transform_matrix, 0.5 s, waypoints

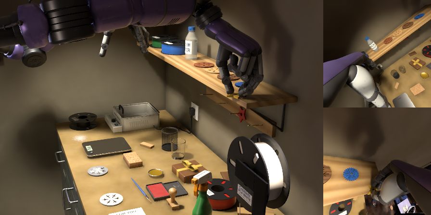R 1080 -374 477, 0 0 -100, 76 -65 0, 14, tips 26 57 217, 42 94 219, 11 100 219, -17 74 98, -39 73 89. L 864 272 500, 0 0 -100, -100 0 0, 168, tips 26 18 216, 37 -182 218, 7 -183 219, -22 -184 213, -49 -181 180. Camera 377 -1530 873, 33 89 -33, 94 -35 0
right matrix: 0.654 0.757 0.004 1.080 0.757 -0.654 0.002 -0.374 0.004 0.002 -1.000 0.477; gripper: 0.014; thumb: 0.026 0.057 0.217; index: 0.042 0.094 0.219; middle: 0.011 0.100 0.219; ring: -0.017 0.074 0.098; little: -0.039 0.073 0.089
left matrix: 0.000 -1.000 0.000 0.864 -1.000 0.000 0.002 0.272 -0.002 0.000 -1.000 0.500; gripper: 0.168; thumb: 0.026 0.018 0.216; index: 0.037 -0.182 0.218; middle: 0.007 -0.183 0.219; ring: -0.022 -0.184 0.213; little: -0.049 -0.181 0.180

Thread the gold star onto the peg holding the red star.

right matrix: 0.653 0.757 0.011 1.079 0.757 -0.653 0.004 -0.372 0.011 0.006 -1.000 0.514; gripper: 0.000; thumb: 0.026 0.063 0.216; index: 0.041 0.090 0.218; middle: 0.011 0.096 0.218; ring: -0.018 0.075 0.098; little: -0.038 0.073 0.089
left matrix: 0.000 -1.000 0.000 0.864 -1.000 0.000 0.001 0.272 -0.001 0.000 -1.000 0.499
